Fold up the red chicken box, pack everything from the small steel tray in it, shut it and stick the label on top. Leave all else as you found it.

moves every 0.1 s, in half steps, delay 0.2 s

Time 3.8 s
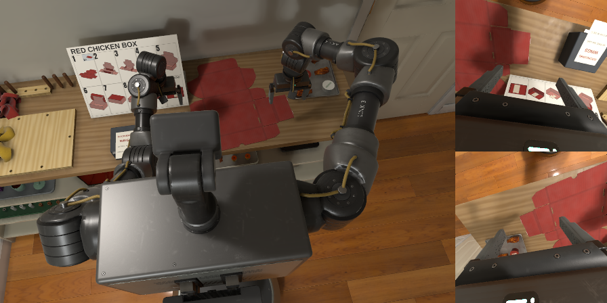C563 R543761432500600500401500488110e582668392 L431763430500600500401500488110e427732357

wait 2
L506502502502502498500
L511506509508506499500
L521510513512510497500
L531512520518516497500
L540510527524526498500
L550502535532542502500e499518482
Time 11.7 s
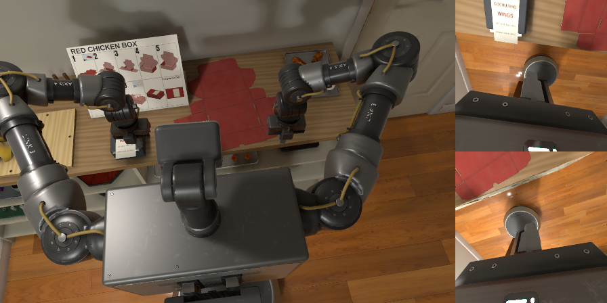C563 R535757386500600500600500505000e589663388 L416757383500600500600500505000e365660368

R500546500e502546500 L498544500e500544500
R500542498e502542498 L500542498e500542500
R500544498e502542498 L500544498e500544500
R500546500e502544498 L500546500e500548500
R500548500e502548500 L500548500e500548500
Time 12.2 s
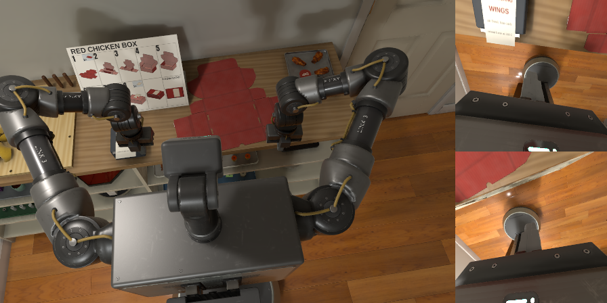C563 R535768386500600500600500505000e589673388 L416768383500600500600500505000e365669368

R500544500e502546498 L500544500e500546500
R500540500e502542498 L500540500e500542498
R500530500e502532496 L500530500e498534498
R500518500 L500518500
hold
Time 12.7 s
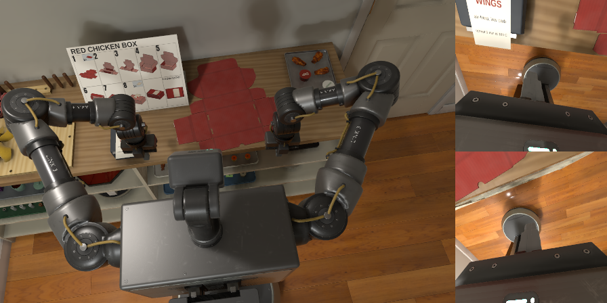C563 R535780386500600500600500505000e589685388 L416780383500600500600500505000e365681367

hold
L500502498
hold
hold
hold
B500500496
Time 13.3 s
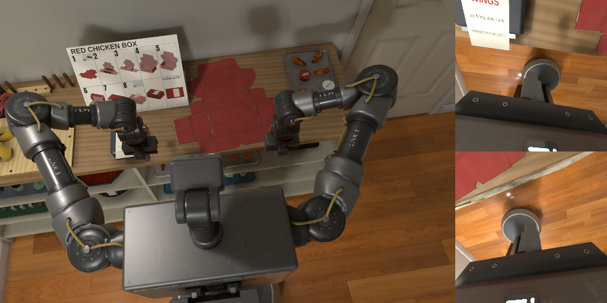C563 R535782386500600500600500505000e589687388 L416782383500600500600500505000e365684367

B500500490
B500500481
B500500474
B500500466
R502500498 L502500500 B500500459
R502500498 L502500500 B500500453
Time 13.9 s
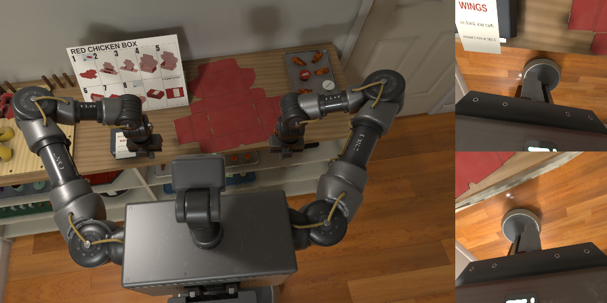C563 R541782382500600500600500499000e597687379 L422782387500600500600500499000e372684376

B500500448
B500500441
R502500498 L502500500 B500500435
B500500430
B500500427
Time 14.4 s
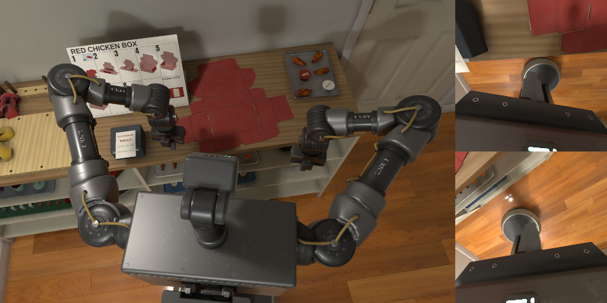C563 R560782369500600500598500480000e615687354 L444782397500600500598500480000e394684396

B500500423
B500500420
B500500417
B500500416
B500500415
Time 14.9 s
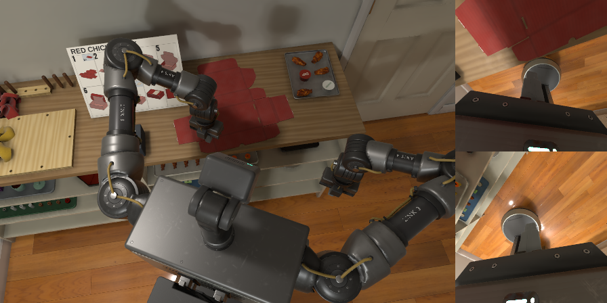C563 R582782343500600500588500453000e631687312 L479782403500600500588500453000e431684417

B500500415
B500500415
B500500418
B500500420
B500500420
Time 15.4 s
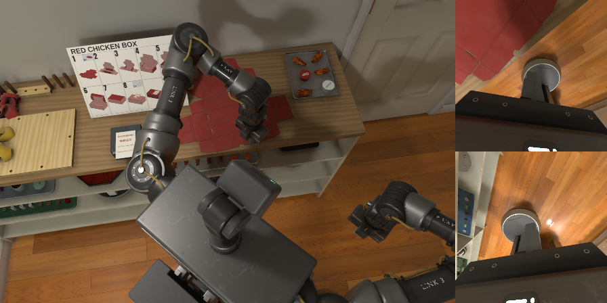C563 R597782309500600500569500428000e633687265 L517782398500600500569500428000e476684426

B500500424
B500500429
B500500434
B500500438
B500500444
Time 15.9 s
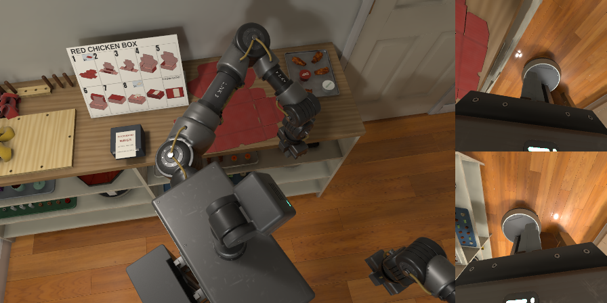C563 R600782276500600500546500411000e623687224 L549782383500600500546500411000e517684422

B500500450
B500500456
R499500502 B500500463
B500500471
B500500477
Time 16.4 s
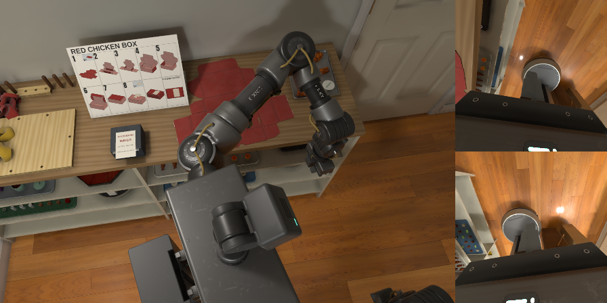C563 R597782253500600500529500404000e611687199 L567782368500600500528500404000e541684414

L497500503 B500500485
R501500502 B500500493
B505500499
L500500502 B517500500
B532500501
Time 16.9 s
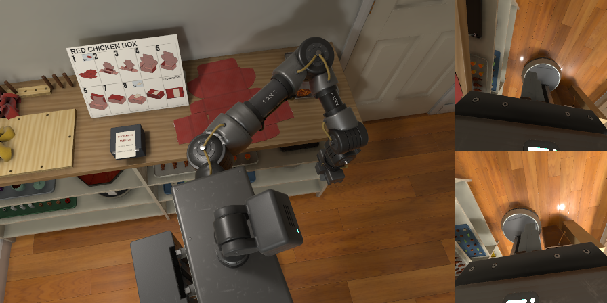C563 R596782246500600500523500403000e608687193 L572782363500600500522500403000e548684411

B545500501
B554500501
B558500500
B558500500
B551500500
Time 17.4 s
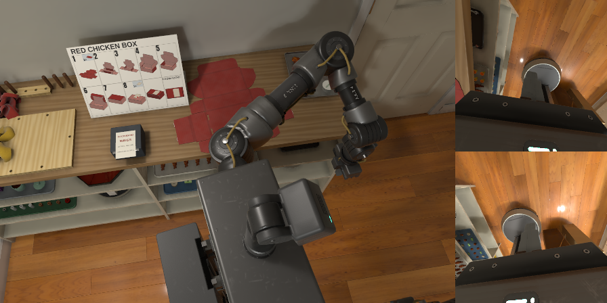C563 R617782253500600500523500403000e631687201 L593782370500600500523500403000e571684418

B541500500
B529500500
B513500500
R492496498 B503500503
B500500509
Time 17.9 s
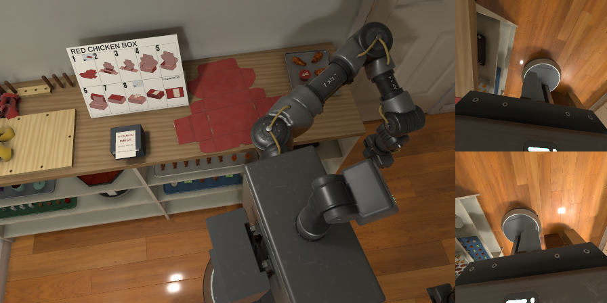C563 R638783260499600499523500403000e649687206 L615783377499600500523500403000e589684424

B501500516
B503500523
B505500529
B505500535
L497500501 B506500542
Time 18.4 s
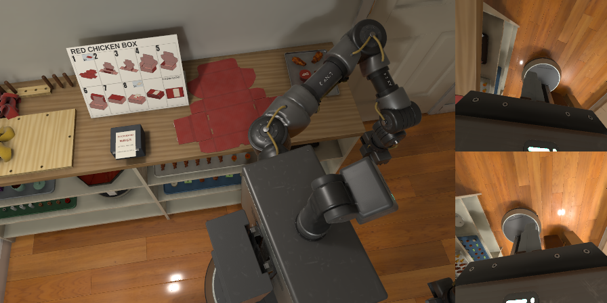C563 R639782264500600500527500404000e653687212 L611782380500600500527500404000e584684427

R496498501 B507500548
B508500553
L501500503500498500500 B508500559
L501500503 B509501564
B510501567
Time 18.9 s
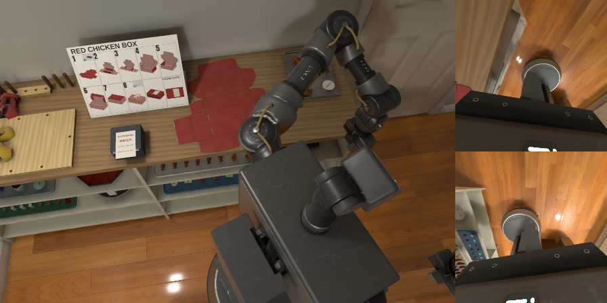C563 R646782288500600500544500410000e671687242 L597782396500600500544500410000e559684438

R497498501 B511501571
L497500501 B512501574
B512501579
B512501581
B512501584
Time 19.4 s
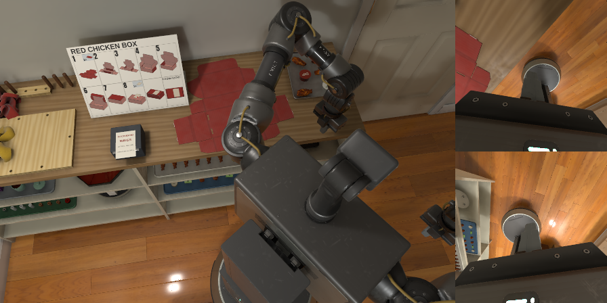C563 R648782319500600500564500423000e683687276 L575782413500600500564500423000e532684444

B513501585
B513501586
B513501585
R500500500 B513501586
B513501585
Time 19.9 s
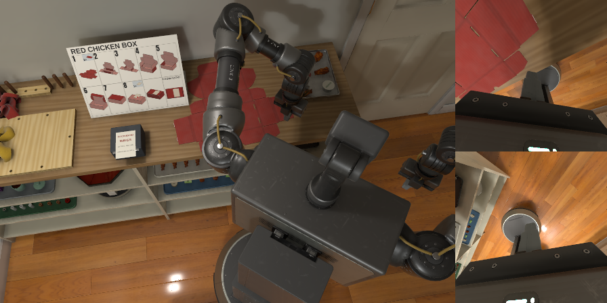C563 R639782363500600500586500449000e684687340 L538782426500600500586500450000e482684440

B512501585
B512501581
B512501579
B512501576
B511501574
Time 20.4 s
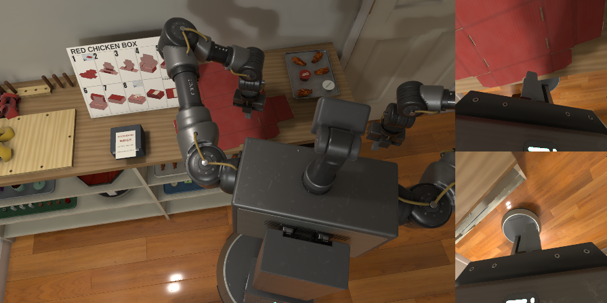C563 R617782398500600500598500478000e668687390 L502782427500600500598500479000e445684424

B510501570
B509501565
B509501561
B509501556
B508501550
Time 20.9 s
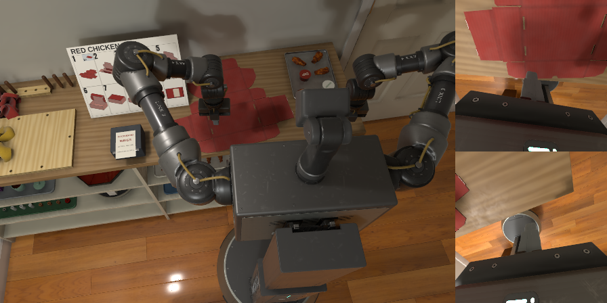C563 R594782420500600500600500502000e649687420 L475782420500600500600500503000e424684406

R502500500 L502500500 B506501543
B506501539
B505501532
B504501526
B502501519
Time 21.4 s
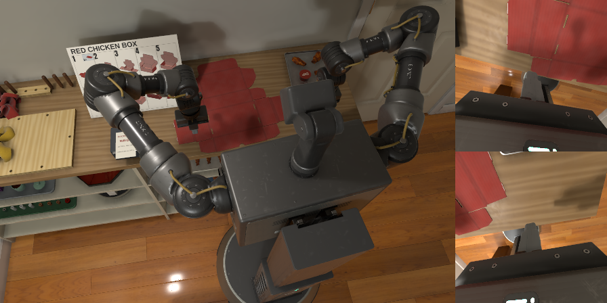C563 R572782433500600500598500522000e624687445 L455782410500600500598500522000e407684385

R502500499 L502500501 B502501513
L504498501500502500500 B501501506
hold
R502500501
L500500500
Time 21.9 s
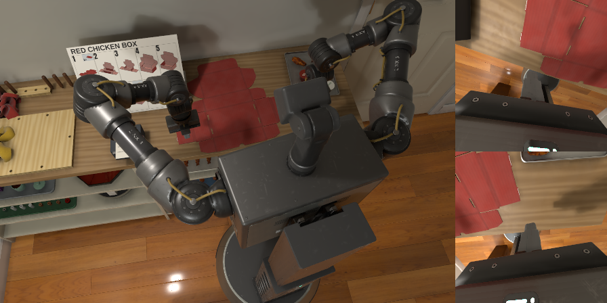C563 R566782435500600500596500527000e619687449 L451782407500600500596500526000e404684381

hold
hold
R459508492 L504524499 B500500500
R417518484 L508546500
R399534483500502500500 L506560502500502500500
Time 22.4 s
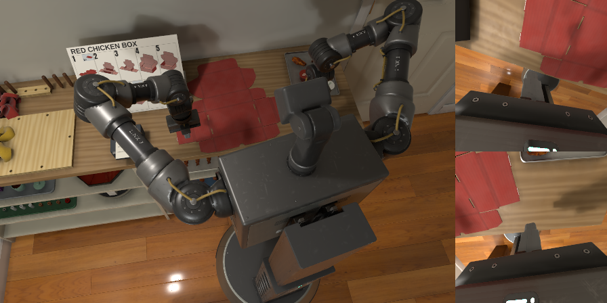C563 R566782435500600500596500526000e616688449 L451782407500600500596500526000e404685381

R408550486 L501560502
R436562490 L502554501
R467566492e455548506 L504544499
R487552496 L504530499
R494534498 L502518501
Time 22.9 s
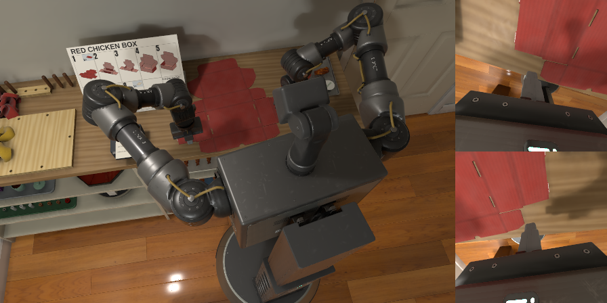C563 R545792431501600500597499526000e595696453 L452796407500600500597500526000e406695384

R494518498 L500510500
R496508499 L498504499
hold
L501500498
hold
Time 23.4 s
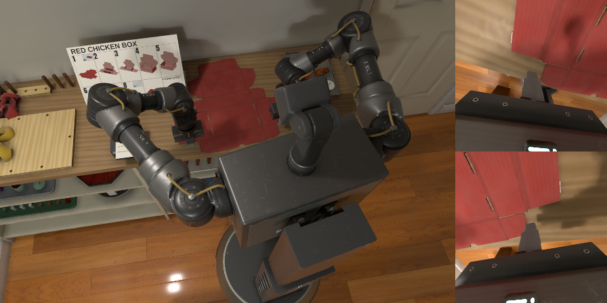C563 R543801431500600500597500526000e591702453 L452801407500600500597500525000e406699385

hold
hold
R504524501 L516524503
R508546500 L530546505
R508546500 L524546505
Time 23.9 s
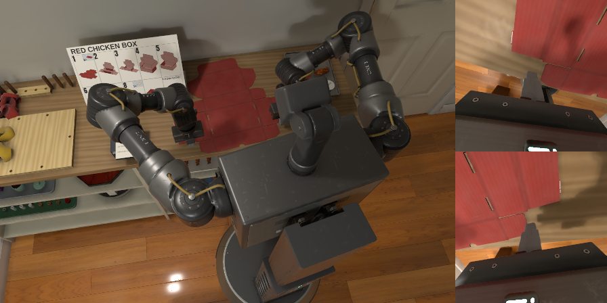C563 R543801431500600500597500526000e591702453 L452801407500600500597500525000e406699385

R506530502 L510530503
R500520500 L500520500
R499516498 L499518498e503506503
R497516497 Le503504503
hold
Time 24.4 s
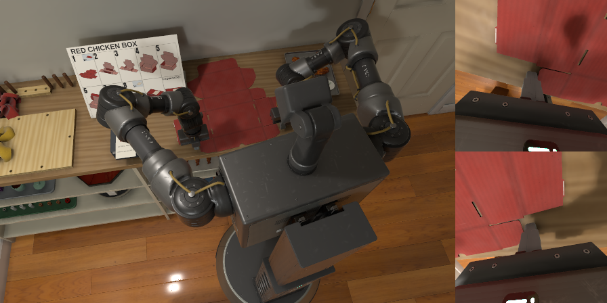C563 R545809431500600500597500526000e592709453 L456809408500600500597500525000e410705388

hold
R494508498 L502510501
R489502501 L505502506
R485500500 L507500506
R484498499 L508500507
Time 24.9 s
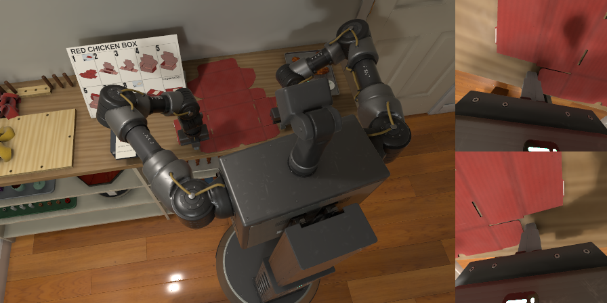C563 R545809431501600500597499526000e592709453 L456809408500600500597500526000e411705389

R490494499 L506496502
R498490499 L504490501
R496484499 L506484502
R494478498 L506478502
R490472497 L510470503
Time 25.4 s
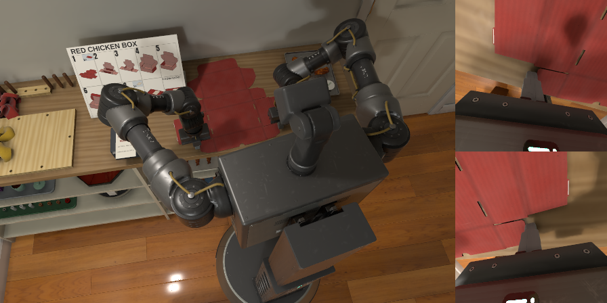C563 R543808431501600500597499526000e590708453 L457808409500600500597500526000e411704389

R487468496 L513466504
R481466494 L519468506
R477468493 L521470506
R477474493 L524474505
R481484494499500504500 L520482504502500494500
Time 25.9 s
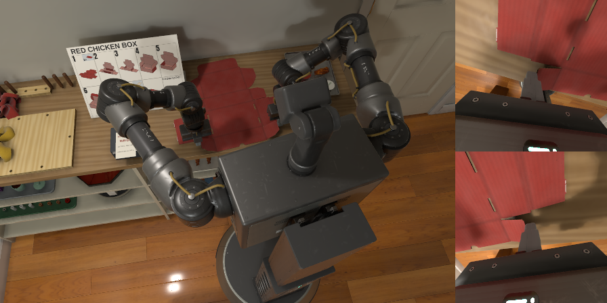C563 R540800431501600500597499525000e588702453 L460801410499600500597501526000e413698391

R504502501495500517500 L496502499505502483500
R529524506492500533500e628532496 L471524494509502469500
R537550509490500541500 L465550492509500461500
R527560506491500539500 L475560493509500461500
R508546502493500525500 L495546496507500475500
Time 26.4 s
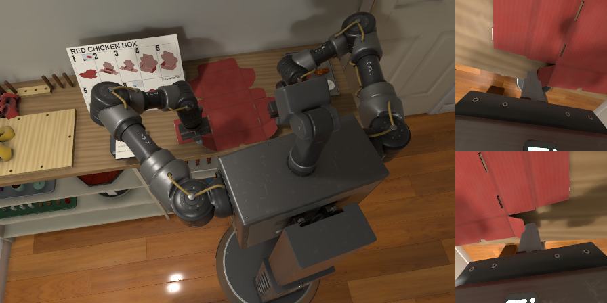C563 R542801431486599496596514525000e606707452 L458801409513599504596486525000e400703379

R486514498 L513514504505500489500
R476486495 L521486506
R479472494 L519470506
R473462492 L525462507
R462462489 L539462509e523474530
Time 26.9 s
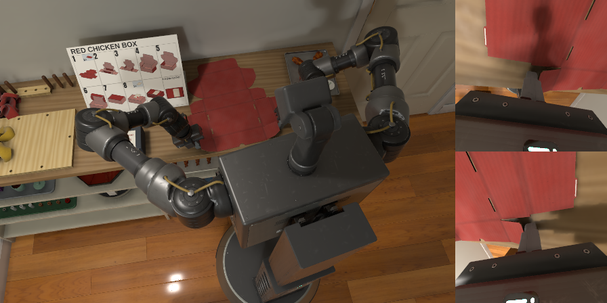C563 R541807431472596492593529524000e614713450 L459807410528596508593471524000e396709373

R442466483501500498500 L560466515499500504500e543470552
R430476482502500494500 L570476518496500507500
R428490483502500494500 L572490519
R436508485e420504502 L562508516499500502500
R450526485e442516500 L551526511
